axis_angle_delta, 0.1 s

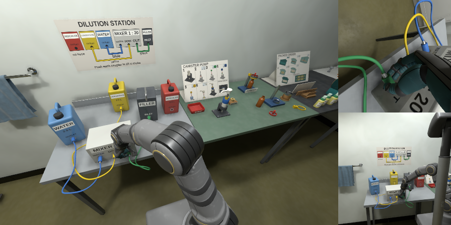R 445 239 51, 37 -41 -84, -3 89 -45, 16, tips 13 24 104, 20 52 105, 6 52 105. Base. Camera 21 136 658, 73 -21 -65, -27 -96 0

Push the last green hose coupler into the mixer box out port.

position: 0.0 0.0 0.0; gripper: 1.3; thumb: 0.0 -0.2 0.0; index: 0.0 -0.3 0.0; middle: 0.0 -0.5 0.0
base: 0.0 0.0 0.0
